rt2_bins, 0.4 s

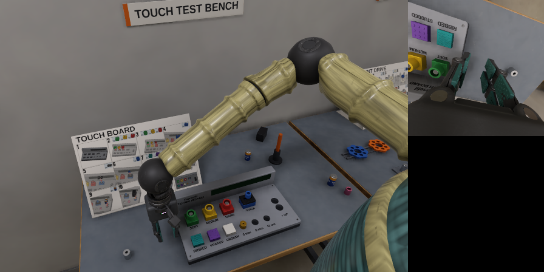R 517 267 102, 0 -1 -100, -4 100 -1, 34. Base. Camera 52 279 799, 76 -22 -61, -29 -96 -1

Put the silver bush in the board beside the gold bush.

0 134 201 118 128 128 128 177 128 128 128
